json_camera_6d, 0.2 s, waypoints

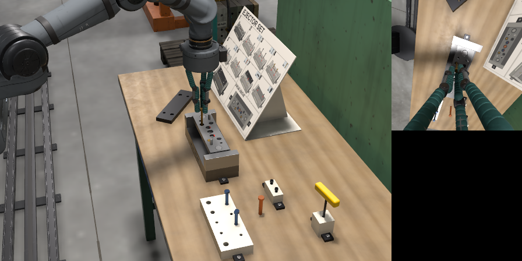R 18 -67 1562, 2 83 56, 26 -55 80, 11. Base. Camera 966, -2 -83 -56
{"arm": {"position": [0.018, -0.067, 1.562], "rotation": [-0.966, -0.128, 0.224, 0.257, -0.549, 0.796], "gripper": 0.011}, "base": [0.000, 0.000, 0.000]}

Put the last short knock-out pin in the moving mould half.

{"arm": {"position": [0.017, -0.038, 1.582], "rotation": [-0.964, -0.130, 0.230, 0.263, -0.552, 0.791], "gripper": 0.009}, "base": [0.000, -0.001, 0.000]}
